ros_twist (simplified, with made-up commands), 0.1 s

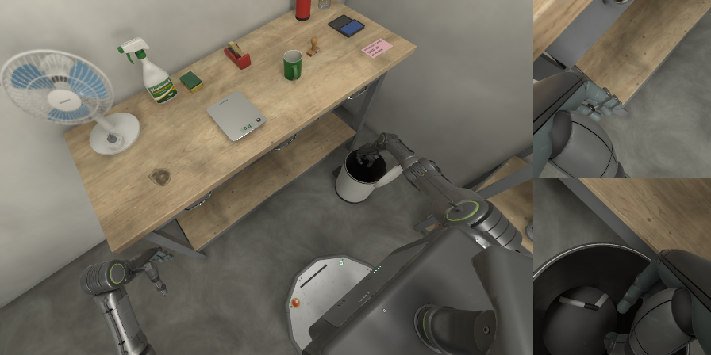R 508 -647 357, -34 -2 -94, 92 18 -33, 16, tips 18 33 148, 18 80 150, 7 52 84, -12 49 75, -26 48 67. L 539 461 785, -46 1 -89, -84 32 43, 114, tips 18 13 147, 25 -124 148, 5 -125 149, -15 -125 145, -33 -123 122. Camera 240 163 1645, 39 -20 -90, -60 -80 -8

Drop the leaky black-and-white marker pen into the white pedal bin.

right_twist: {linear: {x: 0.005, y: -0.006, z: 0.110}, angular: {x: 0.20, y: 0.02, z: 0.09}}
right_gripper: {position: 0.018}
right_thumb: {thumb_x: -0.001, thumb_y: -0.027, thumb_z: 0.000}
right_index: {index_x: 0.001, index_y: 0.040, index_z: 0.000}
right_middle: {middle_x: -0.002, middle_y: 0.006, middle_z: 0.014}
right_ring: {ring_x: 0.000, ring_y: 0.000, ring_z: 0.015}
right_little: {little_x: 0.000, little_y: 0.000, little_z: 0.000}
left_twist: {linear: {x: 0.000, y: 0.000, z: 0.000}, angular: {x: 0.00, y: 0.00, z: 0.00}}
left_gripper: {position: 0.114}
left_thumb: {thumb_x: 0.000, thumb_y: 0.000, thumb_z: 0.000}
left_index: {index_x: 0.000, index_y: 0.000, index_z: 0.000}
left_middle: {middle_x: 0.000, middle_y: 0.000, middle_z: 0.000}
left_ring: {ring_x: 0.000, ring_y: 0.000, ring_z: 0.000}
left_little: {little_x: 0.000, little_y: 0.000, little_z: 0.000}
